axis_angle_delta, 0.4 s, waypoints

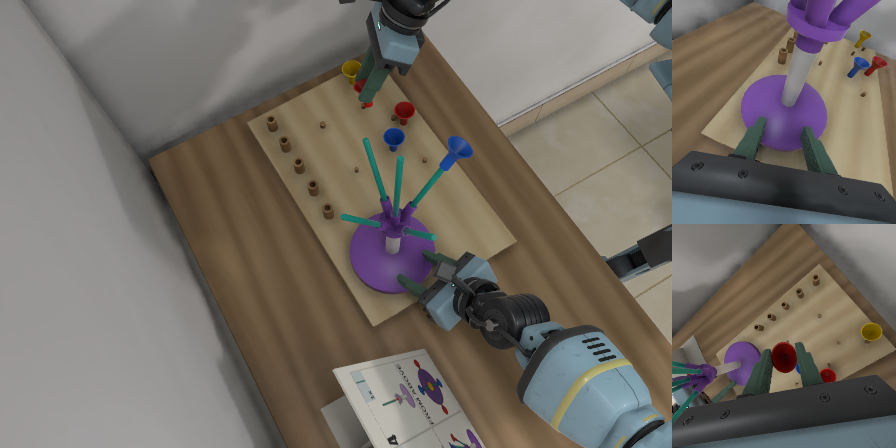R 552 -420 203, 47 10 -88, -20 -95 -22, 32. L 560 -156 49, 33 -71 -62, -91 -41 0, 49. Base. Camera 738 106 973, -8 -38 -92, -94 33 -6

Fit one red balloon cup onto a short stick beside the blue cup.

right position: 4.0 6.9 8.4; rotation: 0.84 0.01 0.54 13.6; gripper: 2.7
left position: -0.1 0.1 -1.6; rotation: 0.89 0.45 0.02 1.8; gripper: 5.0
